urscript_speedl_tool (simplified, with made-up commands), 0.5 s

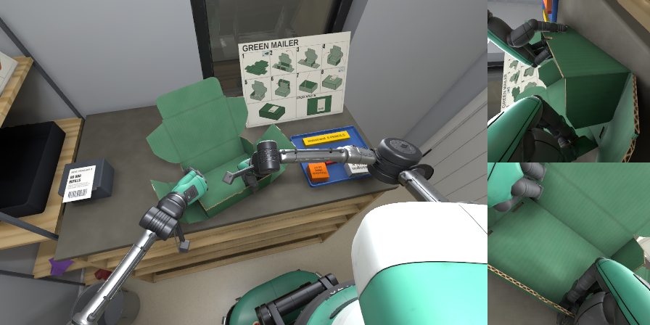R 26 648 328, 14 96 -26, -47 29 83, 0, tips 14 29 122, 19 43 123, 4 45 122, -12 47 122, -28 49 109. L -164 621 330, -39 65 66, -86 1 -52, 0, tips 13 -37 124, 21 -49 125, 4 -50 123, -13 -49 122, -28 -49 109. Base. Camera 679, 1 84 55, 100 -1 0

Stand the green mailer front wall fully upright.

right: speedl(in_tool([0.000, -0.004, -0.011, 0.00, 0.00, 0.00]), a=5)
right: rq_move(255)
right: set_thumb([0.000, -0.005, 0.003])
right: set_index([0.000, 0.009, 0.003])
right: set_middle([0.000, 0.003, 0.003])
right: set_ring([0.000, 0.000, 0.000])
right: set_little([0.000, 0.000, 0.000])
left: speedl(in_tool([0.053, 0.002, 0.001, 0.00, -0.27, 0.00]), a=5)
left: rq_move(254)
left: set_thumb([0.002, 0.005, 0.004])
left: set_index([0.000, -0.005, 0.003])
left: set_middle([-0.001, -0.002, 0.002])
left: set_ring([0.000, -0.004, 0.001])
left: set_little([0.000, 0.000, 0.000])
set_base([0.000, 0.000, 0.000])
